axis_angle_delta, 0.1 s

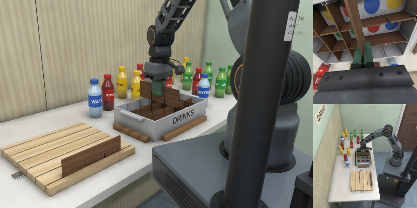R 494 9 123, 0 0 -100, -37 93 0, 2. Base. Camera -290 445 388, 83 -45 -33, -47 -88 4

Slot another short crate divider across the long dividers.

position: 0.1 0.0 -0.5; gripper: 0.0
